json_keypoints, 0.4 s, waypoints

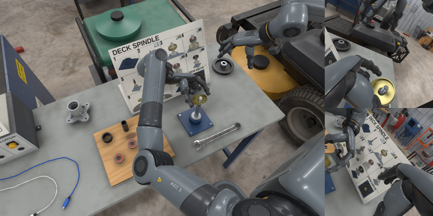R 481 -199 247, 1 0 -100, 94 35 1, 96, tips 17 -13 122, 29 106 123, 6 107 125, -18 107 121. L 468 -17 168, -86 -2 -51, -14 97 20, 50, tips 17 -1 124, 28 -91 125, 6 -44 75, -13 -40 66. Base. Camera 183 351 822, 43 -30 -85, -59 -81 -1
{"right": {"points": [480.2, -199.6, 367.5, 426.8, -219.5, 247.0, 535.7, -179.4, 248.0], "thumb": [16.8, -12.7, 121.9], "index": [29.1, 106.0, 123.5], "middle": [5.6, 107.0, 124.6], "ring": [-18.0, 106.8, 121.1]}, "left": {"points": [571.2, -14.2, 229.0, 463.1, 17.2, 174.8, 472.7, -50.4, 161.1], "thumb": [16.9, -1.3, 123.8], "index": [27.6, -90.9, 124.9], "middle": [5.6, -44.1, 74.7], "ring": [-13.1, -40.3, 66.5]}, "base": [0.0, 0.0, 0.000]}

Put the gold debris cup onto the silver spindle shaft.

{"right": {"points": [480.0, -199.4, 367.5, 426.6, -219.3, 247.0, 535.5, -179.3, 248.0]}, "left": {"points": [570.7, -14.2, 228.4, 462.9, 14.0, 173.7, 471.8, -47.5, 161.2], "thumb": [16.9, -5.3, 123.8], "index": [27.6, -86.0, 124.9], "middle": [5.6, -44.3, 75.4], "ring": [-13.3, -41.0, 66.0]}}
